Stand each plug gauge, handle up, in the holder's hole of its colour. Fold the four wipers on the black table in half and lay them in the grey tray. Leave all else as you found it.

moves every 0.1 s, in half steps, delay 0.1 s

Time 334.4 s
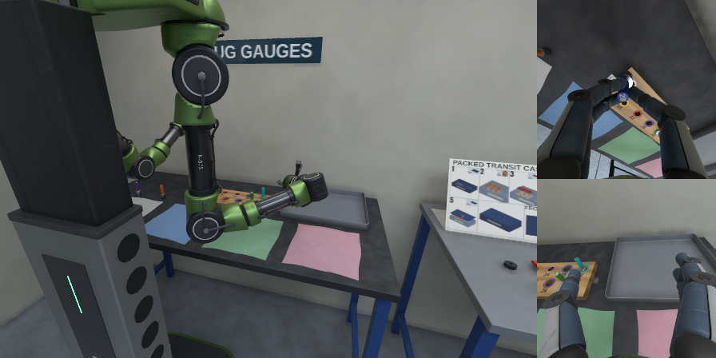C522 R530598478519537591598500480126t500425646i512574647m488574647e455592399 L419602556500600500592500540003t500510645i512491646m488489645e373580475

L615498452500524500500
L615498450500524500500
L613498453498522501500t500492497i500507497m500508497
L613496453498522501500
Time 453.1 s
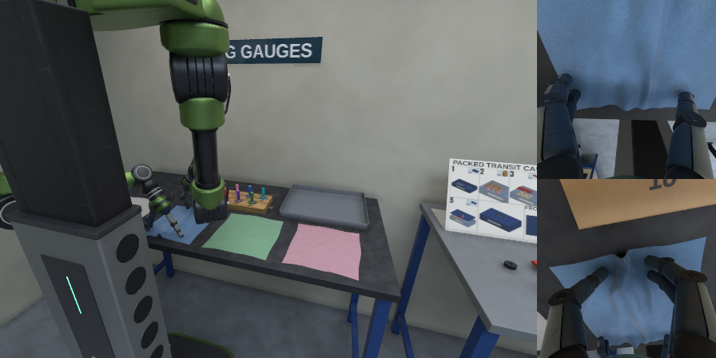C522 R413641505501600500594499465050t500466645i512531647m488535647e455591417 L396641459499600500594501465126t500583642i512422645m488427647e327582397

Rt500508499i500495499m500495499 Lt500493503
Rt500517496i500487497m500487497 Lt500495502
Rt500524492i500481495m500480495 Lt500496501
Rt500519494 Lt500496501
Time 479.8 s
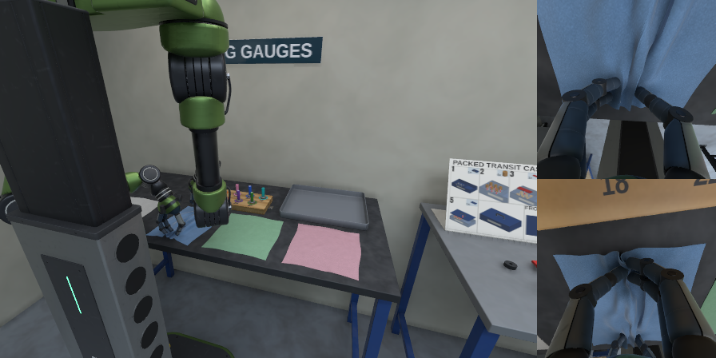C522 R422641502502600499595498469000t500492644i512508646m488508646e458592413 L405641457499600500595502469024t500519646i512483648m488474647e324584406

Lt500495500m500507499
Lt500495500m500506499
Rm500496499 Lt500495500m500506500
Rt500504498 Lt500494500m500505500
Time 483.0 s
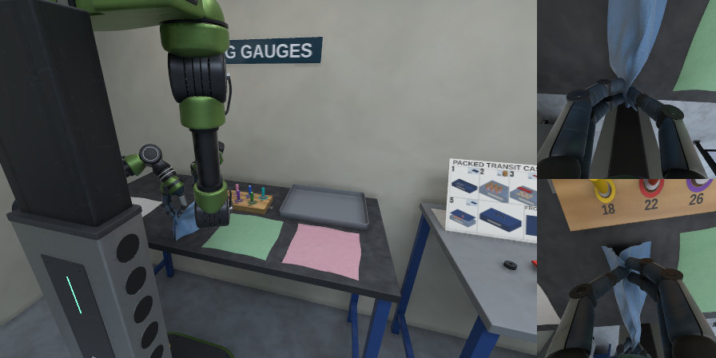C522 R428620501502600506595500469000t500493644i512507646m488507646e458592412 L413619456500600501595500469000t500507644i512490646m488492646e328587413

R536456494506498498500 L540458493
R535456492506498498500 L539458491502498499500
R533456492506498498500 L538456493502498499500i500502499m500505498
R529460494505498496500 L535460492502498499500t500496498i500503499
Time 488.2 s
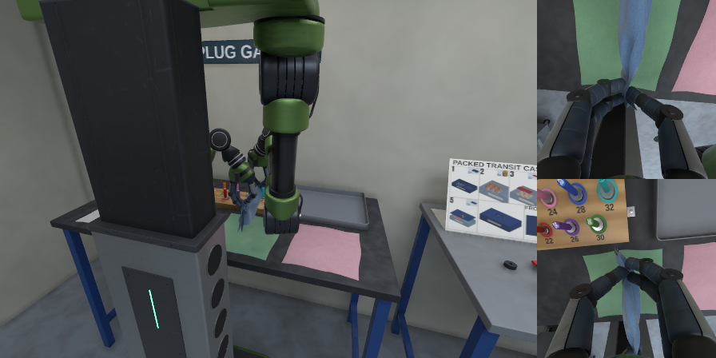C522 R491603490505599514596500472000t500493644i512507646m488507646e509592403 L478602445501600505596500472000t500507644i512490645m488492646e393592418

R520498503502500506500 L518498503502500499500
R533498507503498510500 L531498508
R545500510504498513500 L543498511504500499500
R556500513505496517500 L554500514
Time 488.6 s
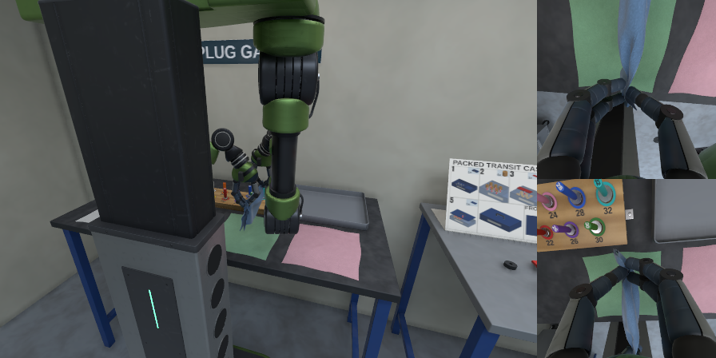C522 R495603491501599515596504472000t500493644i512507646m488507646e510592403 L482602446501600506596500472000t500507644i512490645m488492646e396592419

R567500516506496519500 L563500517504500499500
R576498526508496521500 L572500525506500498500
R579498535508496521500 L575498537506500498500
R573498550507498517500 L571498550506500498500
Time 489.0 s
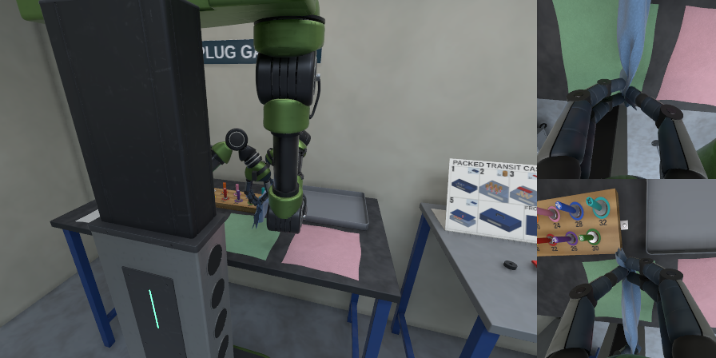C522 R507603495488598519595517475000t500493644i512507646m488507646e513592405 L493602450502600508596501472000t500507644i512490645m488492646e406593423

R564498563505498511500 L562498563505500496500
R553498576505500503500 L551498577505500496500
R543498585 L543498583
R538498589505500496500 L538498589504500499500
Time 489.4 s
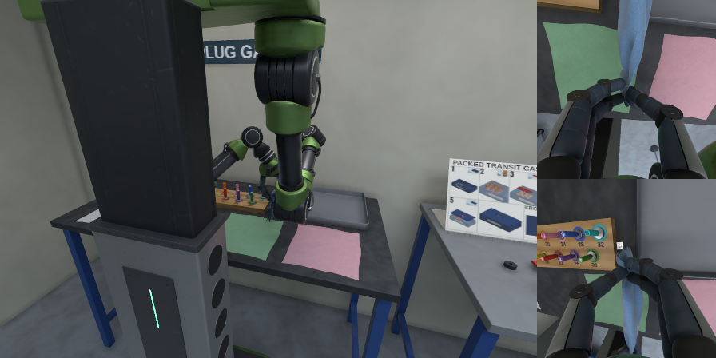C522 R519603507481596522594524477000t500493644i512507646m488507646e518589415 L505602462503599511596500472000t500507644i512490645m488492646e418591428

R538498589505500496500 L538498589506498498500
R538498589505500496500 L539498591
R538498589505502496500 L538498589505500496500
R538498589 L538500589
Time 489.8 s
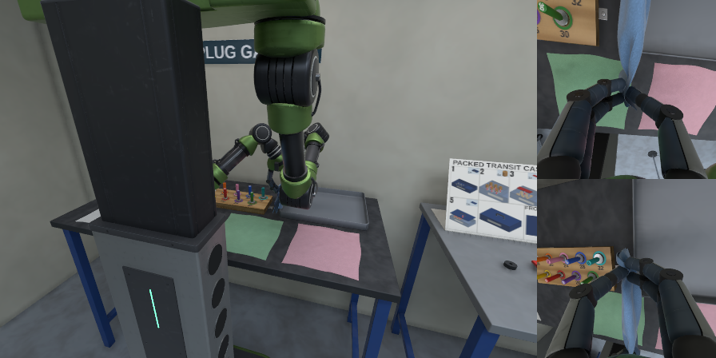C522 R526603523483596524595523477000t500493644i512507646m488507646e523584428 L512602478503599513596501473000t500507644i512490645m488492646e427589436

R538500587503500495500 L538500587506500498500
R533502580503500495500 L534502582
R529504571503500495500 L529506573504500499500
R523508558 L523510558
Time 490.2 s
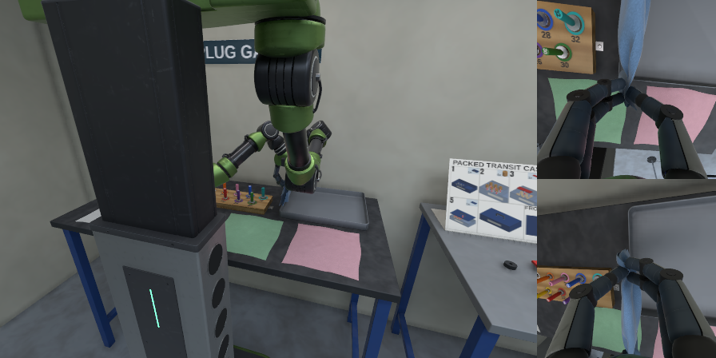C522 R533603539485596525595521477000t500493644i512507646m488507646e528576441 L519603494504599515596501473000t500507644i512490645m488492646e435585444

R518510547503502497500 L518512547
R512512534501502496500 L512512534
R507512525 L507512525
R504522513501500496500 L506522513
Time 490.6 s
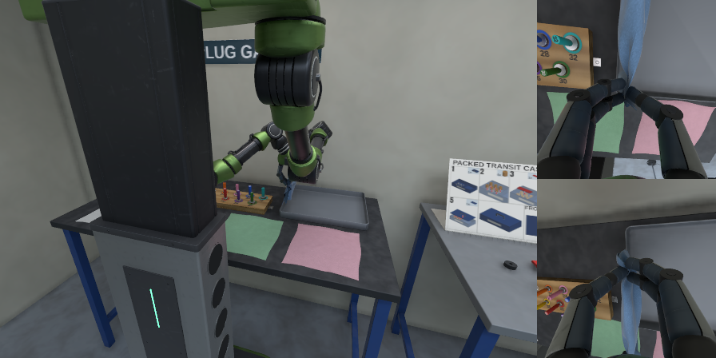C522 R536606548487596525595519477000t500493644i512507646m488507646e531571448 L522605502504599516596501472000t500507644i512490645m488492646e439582449

R506532505500502494500 L506534505
R508540498500502492500 L510540497
R511540495 L511542495502500499500
R512540492499500496500 L515540494
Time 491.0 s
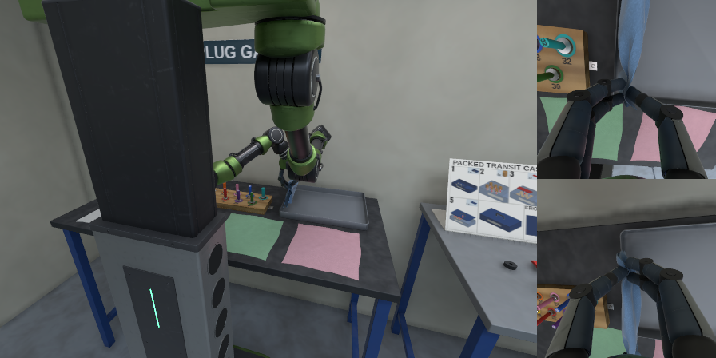C522 R538612549491596525596516476000t500493644i512507646m488507646e531570449 L524611503504599516596501472000t500507644i512490645m488492646e439581449

R516540491 L516540491
R521538492 L520538490
R523536491 L523538491
R524534491 L524536491
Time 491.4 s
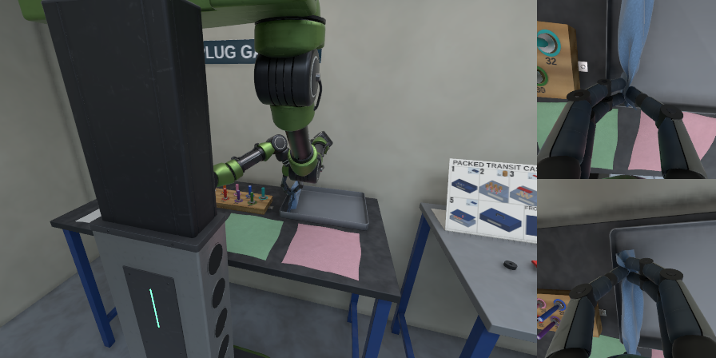C522 R541619548491597525596515476000t500493644i512507646m488507646e531570449 L528619502504599516596501472000t500507644i512490645m488492646e439582448

R526534490 L524534491
R526532490 L526532488
R528532488 L528532490
R528530490 L528530490
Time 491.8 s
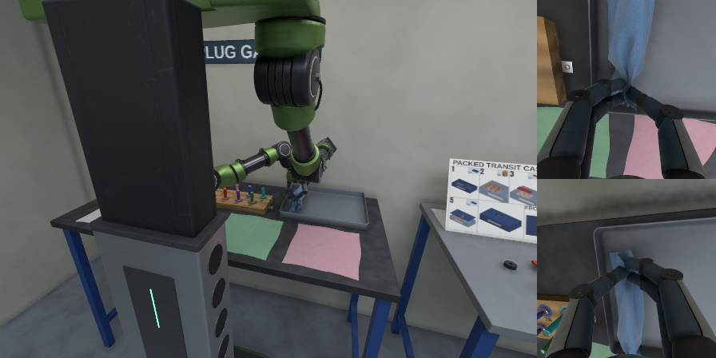C522 R546626546491596525596515476000t500493644i512507646m488507646e534570448 L533625501504599516596501472000t500507644i512490645m488492646e442581448

R530528489 L528530490
R530528489 L530528489
R530528487 L532528489
R532528487 L532526489
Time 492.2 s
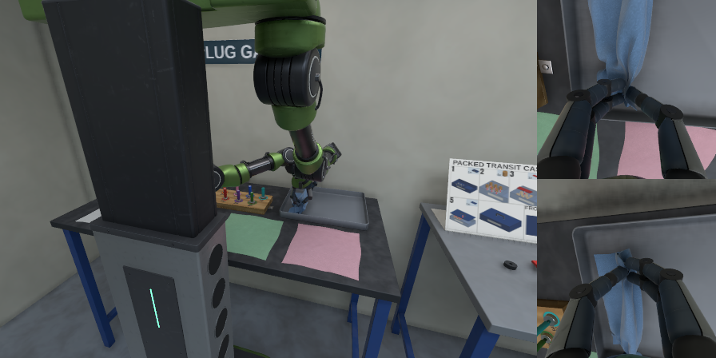C522 R552631545491596525596515476000t500493644i512507646m488507646e536568449 L538631499504599516596501472000t500507644i512490645m488492646e445579449

R532524489 L530526489
R530522489 L528522488
R526518490 L526520488
R520514490499500498500 L523514491
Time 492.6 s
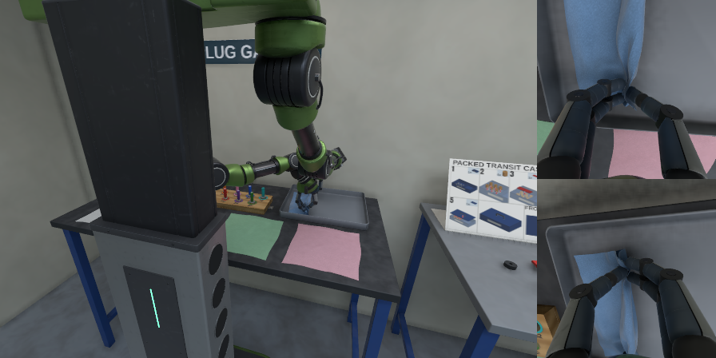C522 R558636543491596525596515476000t500493644i512507646m488507646e540566450 L544636498504599517596501472000t500507644i512490645m488492646e450576449

R519510493 L519512493
R515508494 L515508494
R511504495 L508506493
R503502495 L505502496
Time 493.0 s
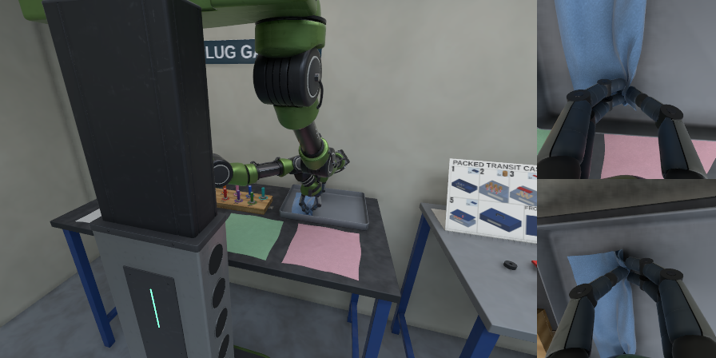C522 R562639542492597525596514476000t500493644i512507646m488507646e542564450 L548638497504599517596501472000t500507644i512490645m488492646e453574450

hold
R497498497
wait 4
R495496497 L496498499
hold
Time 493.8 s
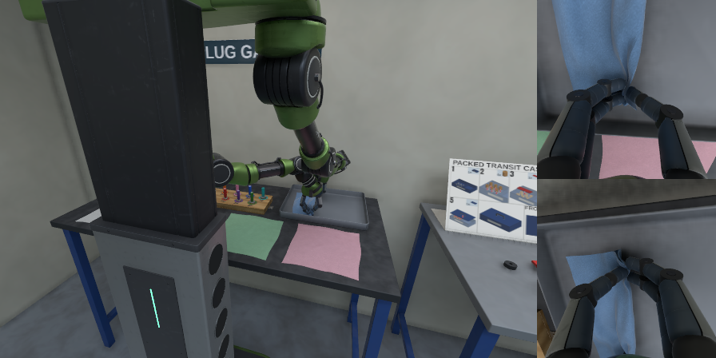C522 R562639542492597524596514476000t500493644i512507646m488507646e543564451 L549639496504599517596501472000t500507644i512490645m488492646e454573450

hold
L495496497
hold
hold
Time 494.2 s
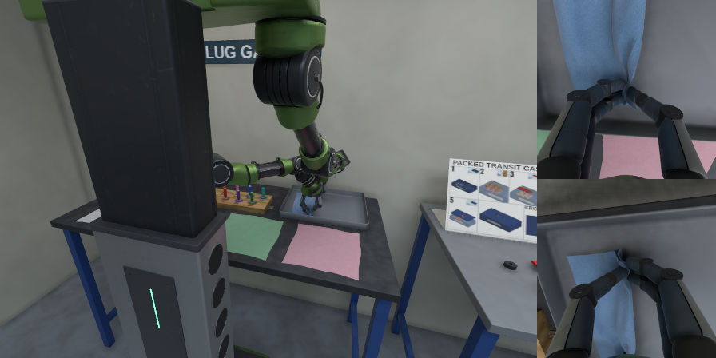C522 R562639542492597524596514476000t500493644i512507646m488507646e542564450 L548638496504599517596501472000t500507644i512490645m488492646e454573450

L498500499
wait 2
Rt500498500i500501500m500502500 Lt500502500i500498500m500500499
R499498498t500488501i500511500m500511500 L499498498t500512501i500490501m500490500
R503498497t500482502i500517501m500517501 L501498498t500518501i500485501m500484500
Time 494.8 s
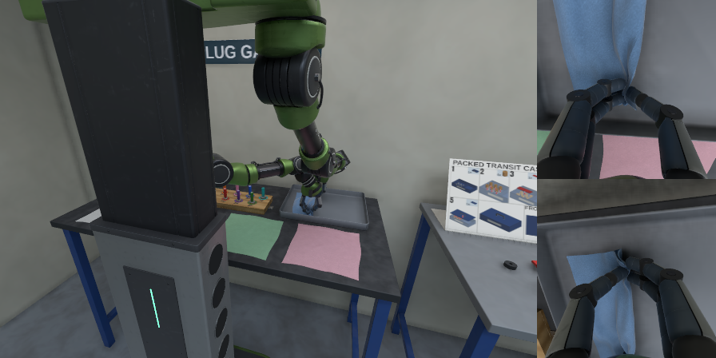C522 R562639542492597524596514476000t500493644i512507646m488507646e542564450 L548639496504599517596501472000t500507644i512490645m488492646e454573450

R505496496t500484501m500516500 L505496496t500517501m500484501
R505496496 L505496496
R505496494t500496500m500506500 L505498496
R505498494m500502500 L505498496
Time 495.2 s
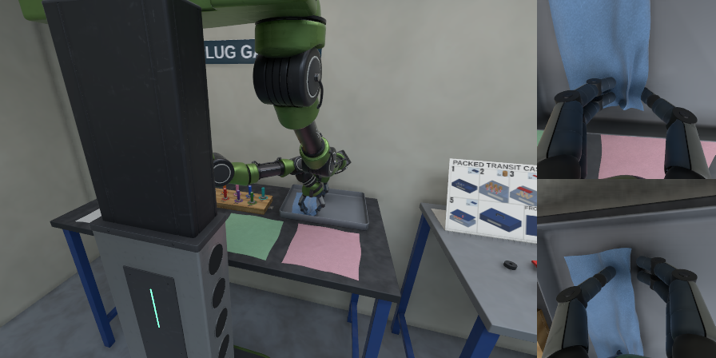C522 R563639541492597525596514476030t500476645i512523647m488523646e543564451 L549638496504599517596501472031t500525645i512476646m488477647e454573450

R505498494 L505498496
R507496496 L507496496
R509494495m500501501 L507496496
R513494494 L511494495
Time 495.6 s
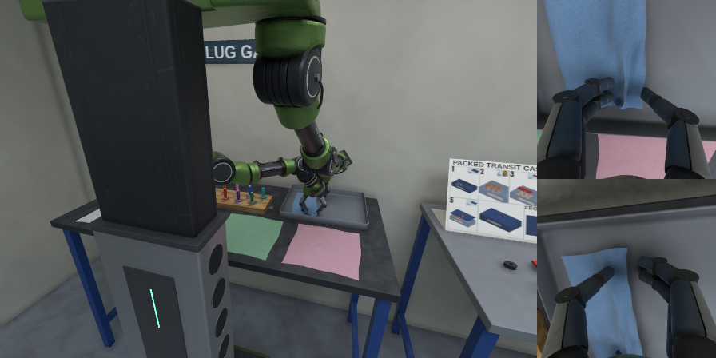C522 R564639541492597524596514476033t500474646i512524647m488524646e544563451 L551639496504599517596501472034t500526645i512475647m488475647e456572450

R514492492 L515494494
R516490491 L519492493
R518488491 L518490491
R519486493 L518486491
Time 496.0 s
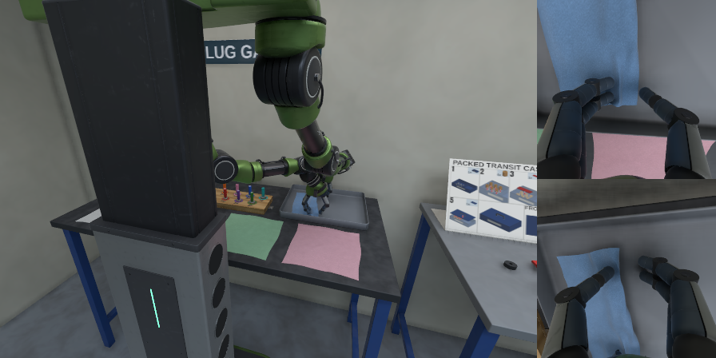C522 R567638540492597524596514476033t500474646i512524647m488525647e545563450 L554638495504599517596501472034t500526645i512475647m488475647e458570451

R519482493 L519480493
R516472491 L517472493
R512460492 L513462494
R505448494 L507448496
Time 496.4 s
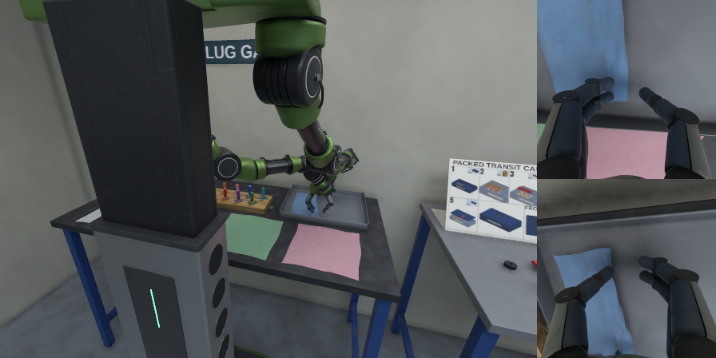C522 R571635539492597525596514476033t500474646i512524647m488525647e547562450 L557635494504599517596501472034t500526645i512475647m488475647e461568451

R499438496 L501438498
R496438499 L496440499
R492446500 L492446500
R490460501 L490460501
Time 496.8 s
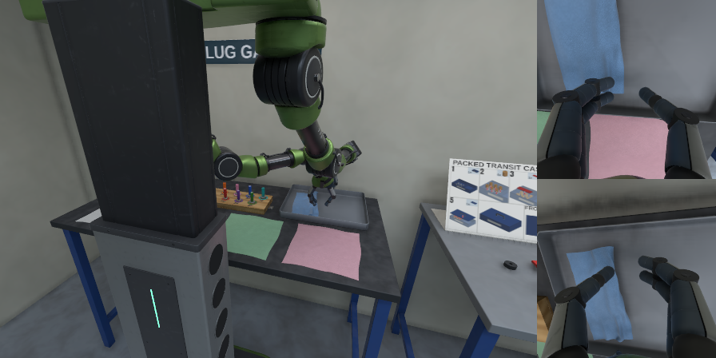C522 R572625539492597525596514476033t500474646i512524647m488525647e546564448 L559625493504599517596500472034t500526645i512475647m488475647e461568450

R492474500 L492472500
R493484498 L494486500
hold
hold
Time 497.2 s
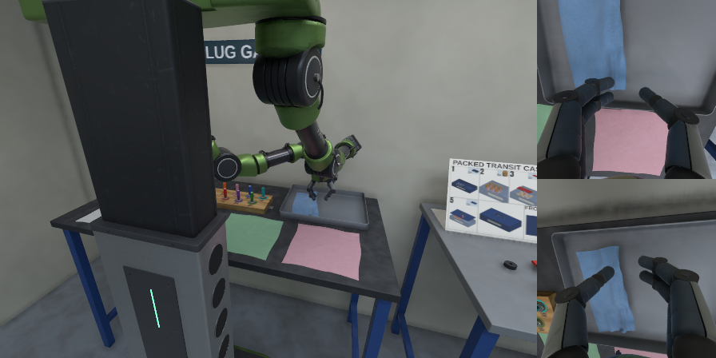C522 R571620539492597525596514476033t500474646i512524647m488525647e546565448 L558620494504599517596500472034t500526645i512475647m488475647e460568450

R498498499
hold
R497498497t500496500i500504500m500503500 L495498497t500504500i500495500m500496500
R493498490t500488500i500512500m500511500 L486496494t500511500i500489500m500489500
R488498481499500502500t500489500 L474496489498500501500
R480496468 L458496483
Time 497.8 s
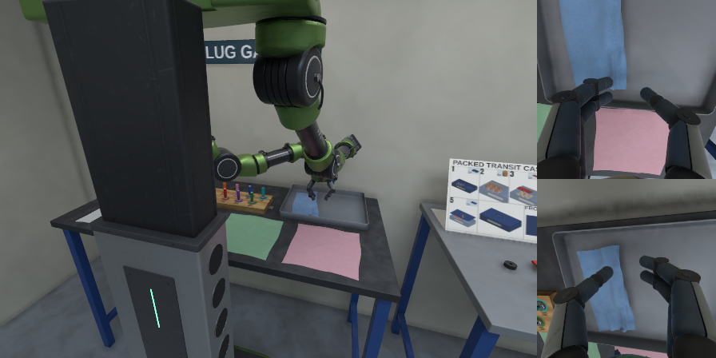C522 R571620538492597524596514476040t500471646i512528647m488528647e545565447 L557620493504599517596501472041t500530646i512472647m488472647e460569450

R475496457497500503500 L443496477498500501500
R467498445497500505500 L427496471496500501500
R462498434495500506500 L413494467496500501500i500499500
R454500422493500506500 L406494463494500502500
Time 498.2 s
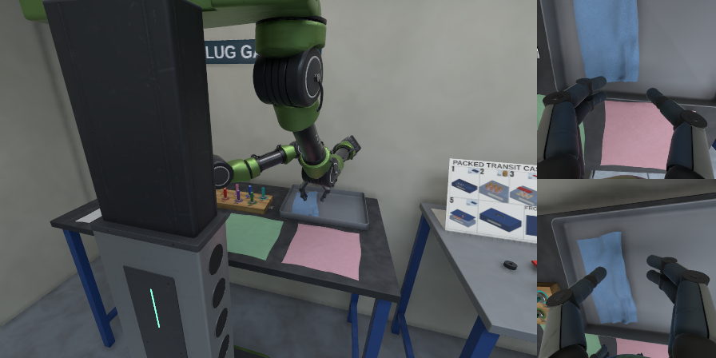C522 R567620532490597523596516476056t500463646i512536647m488536647e542571442 L548619490504599515596500472055t500537645i512465646m488465647e452575447

R446500416493498506500 L405496459
R434502417493498504500 L408498456494500502500
R425502422492500502500 L409502453
R417502428492500500500 L412504448495500504500
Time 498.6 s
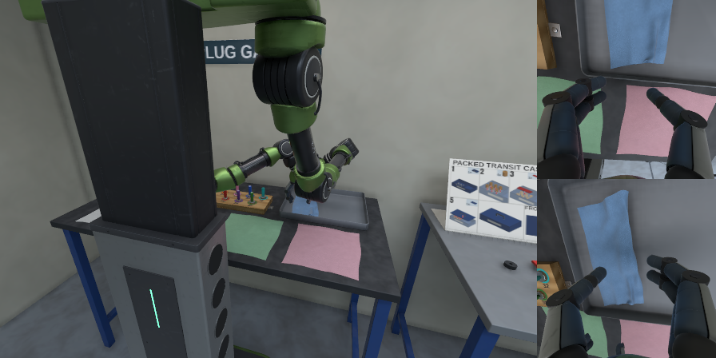C522 R558620518487597520595518475056t500463646i512536647m488536647e535580430 L532619483504599512596500472056t500537645i512464646m488464647e439584441

R412502432492500500500 L417508443
R410504434491500498500 L418508440495500504500
R411504436491500498500 L420510438494500502500
R411504436491500498500 L420510438494500502500
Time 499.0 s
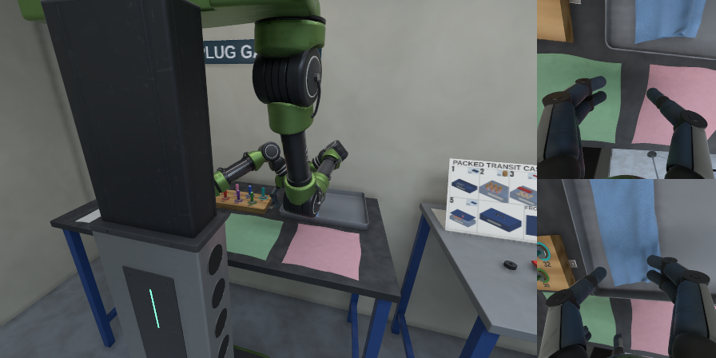C522 R543621505487598515595516474056t500463646i512536647m488536647e525587419 L517620473502599510596500472056t500537645i512464646m488464647e425589434

R409504437493500498500 L420512438
R409504437493500498500 L420510438496500501500
R409504437493500498500 L420510438494500502500
R408506439491500498500 L422510437494500502500
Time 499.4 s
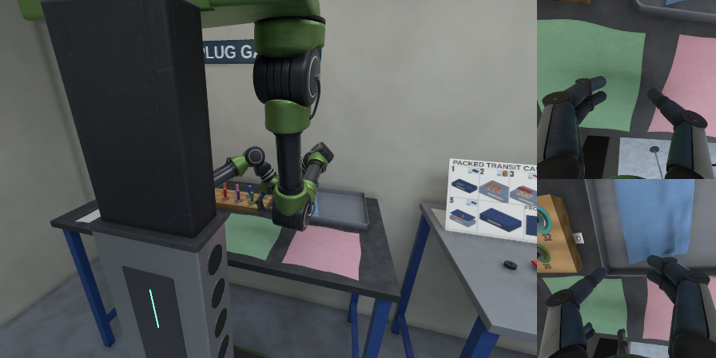C522 R528622494489599510595513473056t500463646i512536647m488536647e517591407 L503622462502600507596500472056t500537645i512464646m488464647e411592426

R406510448493500498500 L422512437494500502500
R402518464492500494500 L422516437495500504500
R400526479493500492500 L424520439
R402530493493500492500 L429524441497500503500
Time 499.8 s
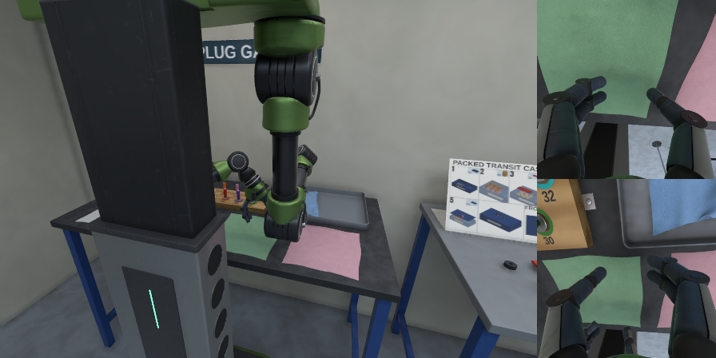C522 R511624485491599506596510473056t500463646i512536647m488536647e511592396 L489624451501600504596500472056t500537645i512464646m488464647e396592419

R410532497493502492500 L437528447496500501500
R419532501495502491500 L445534453496500501500
R429532500496500493500 L453538459496500501500
R444534500496500495500 L466540468
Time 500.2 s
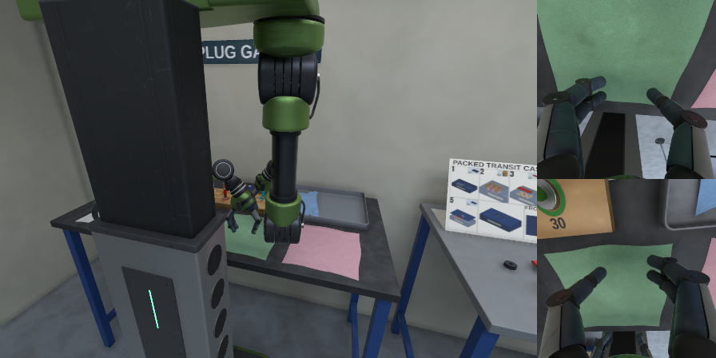C522 R495630484498600501596503472056t500463646i512536647m488536647e510593394 L477629442500600502596501472056t500537645i512464646m488464647e382590413

R458536500 L474540476499500502500
R475538499499500498500 L485538485
R489536499 L494534493
R498530499 L499528496
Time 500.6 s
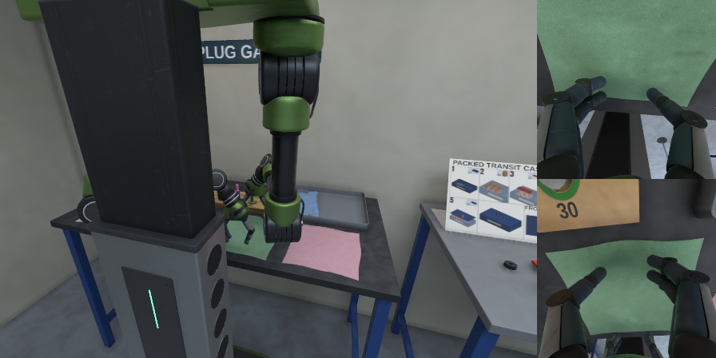C522 R486636484501600499596499472056t500463646i512536647m488536647e510593394 L472636437499600501596501472056t500537645i512464646m488464647e375587412

R499522498 L499522498
R499514498 L499514498
R499508498 L499508498
hold
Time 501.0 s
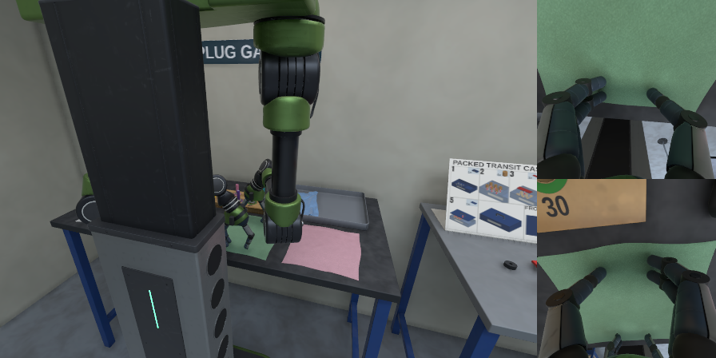C522 R486641484501600499596499472056t500463646i512536647m488536647e510593394 L472641437499600501596502472056t500537645i512464646m488464647e375587412

hold
Rt500504500i500495500m500495500 L499502498499500498500t500496500i500504500m500504500
R499502498499500498500t500505500 Lt500495500i500505500m500505500
Rt500505500m500495500
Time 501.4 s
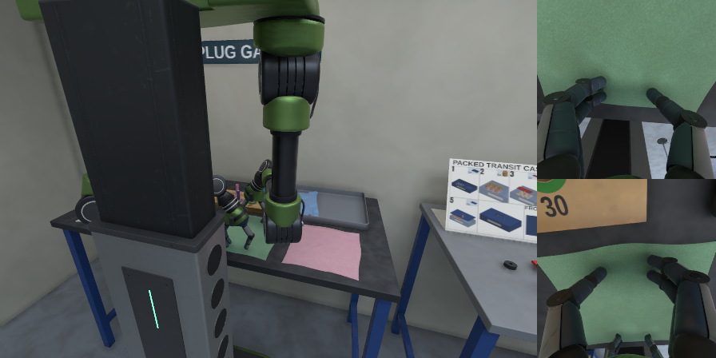C522 R486641484501600500596499472054t500464646i512536647m488535647e510593394 L472641437499600500596501472054t500536645i512466646m488465647e374587411

R499500498t500505500i500494500m500495500 Lt500495500i500505500m500505500
Rt500505500i500494500m500494500 Lt500495500i500505500m500505500
Rt500505500i500494500m500494500 Lt500495500i500505500m500505500
Rt500505500i500494500m500494500 Lt500495500i500505500m500505500
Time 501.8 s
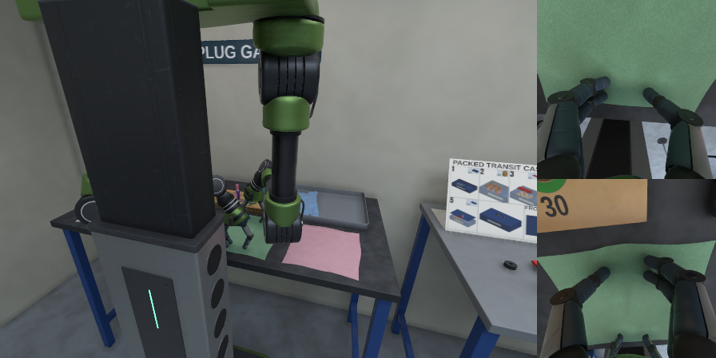C522 R486641484502600499596498472044t500469646i512531647m488530647e510593394 L471641437499600500596501472046t500531646i512471647m488466647e374587411

Rt500505500i500494500m500494500 Lt500495500i500505500
Rt500506500i500493500m500494500 Lt500495500i500505500
Rt500506500i500493499m500494500 Lt500495500i500505500
Rt500506500i500493499m500494500 Lt500495500i500505500m500506500
